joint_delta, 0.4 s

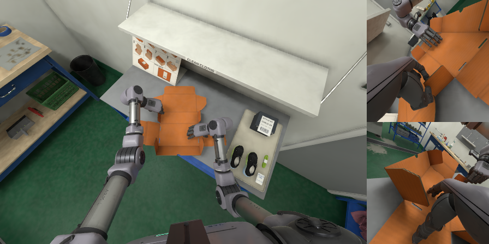R joints 2 -6 105 33 -99 -75, 400 -130 15, 1 3 -100, 13 99 3, 96, tips 15 -12 123, 26 106 124, 5 107 125, -16 106 121, -39 101 104. L joints 40 -5 56 40 -96 -104, 588 98 59, 17 -14 -97, 31 95 -9, 0, tips 16 -36 109, 21 -52 111, 5 -43 64, -12 -41 57, -27 -39 52. Torso joints 551. Base. Head -8 69. Camera 216 -9 788, 36 -5 -93, -14 -99 0

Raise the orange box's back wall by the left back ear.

R501488479466510491500t498502501i500500500m500501502r500500500l500501500 L416499678508453556500t503480488i499520483m500499499r500499498l500499499 T499 B500500500
